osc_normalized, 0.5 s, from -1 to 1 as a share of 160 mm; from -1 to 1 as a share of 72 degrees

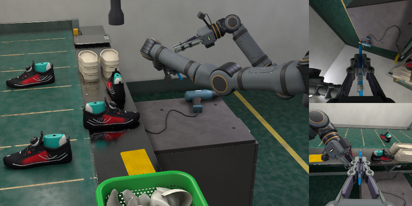R 677 -70 262, 70 60 -39, 66 -75 3, 5. L 681 -53 172, 2 -79 -61, 79 39 -48, 8. Camera -184 1425 823, 50 -76 -42, -84 -55 0

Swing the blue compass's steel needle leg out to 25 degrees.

[-0.004, -0.004, 0.003, 0.001, 0.002, 0.001, 0.58, 0.000, 0.000, 0.000, 0.000, 0.000, 0.000, 1.00]
